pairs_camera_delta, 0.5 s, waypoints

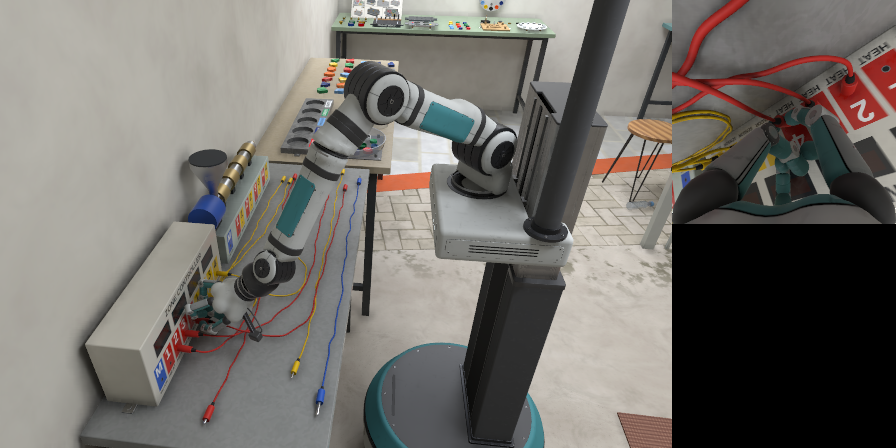R -304 224 1145, -70 54 47, -70 -63 -32, 38, tips 0 28 100, 10 1 144, 16 22 107, -17 21 107, -14 0 146. Base. Camera 872, 0 -83 -56

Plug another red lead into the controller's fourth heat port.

position x=-8 y=-1 z=+0 rotation rx=-0.4 ry=+0.0 rz=+0.0 grip=+1 thumb thumb_x=+0 thumb_y=+0 thumb_z=+1 index index_x=-17 index_y=+0 index_z=-10 middle middle_x=+0 middle_y=+0 middle_z=+0 ring ring_x=+0 ring_y=+1 ring_z=+0 little little_x=+20 little_y=+1 little_z=-13 | base forward=+0 left=+0 turn_left=+0.0
